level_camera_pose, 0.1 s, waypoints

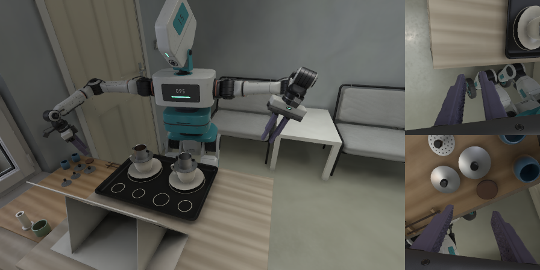R -712 668 996, 27 95 17, -54 0 84, 66. L 253 434 705, -33 94 6, -93 -34 16, 24. Base. Camera 1438, -1 50 86, 100 3 0
R322667499527595517446500584066 L563608426467594506407466516024 B500500500

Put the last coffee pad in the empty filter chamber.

R315674503526594522437500577066
